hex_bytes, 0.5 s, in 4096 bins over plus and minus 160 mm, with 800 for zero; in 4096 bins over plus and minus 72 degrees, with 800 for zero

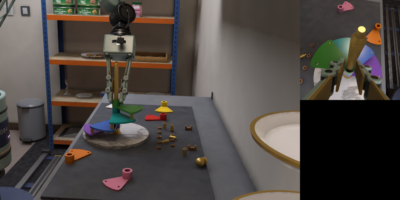R -118 346 1221, -2 87 -50, -100 0 5, 27. Base. Camera 1293, 1 28 96, 100 -3 0

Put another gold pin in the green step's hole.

800800800800800800B7A800800800
